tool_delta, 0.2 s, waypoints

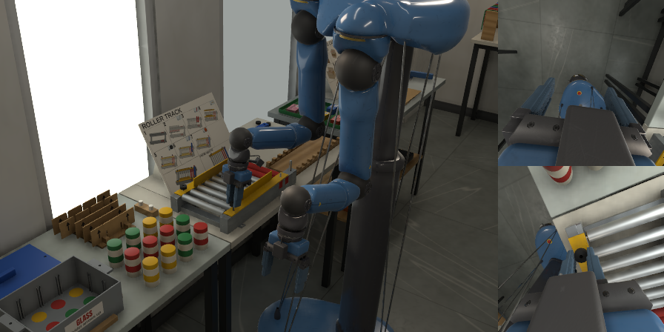R -36 983 1600, -10 99 -10, -71 0 71, 23. L 102 934 1142, -11 99 -13, -77 0 63, 94. Base. Camera 1081, 1 47 88, 100 -2 0

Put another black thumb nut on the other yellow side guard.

R499500505500500500477 L500500500 B500500500
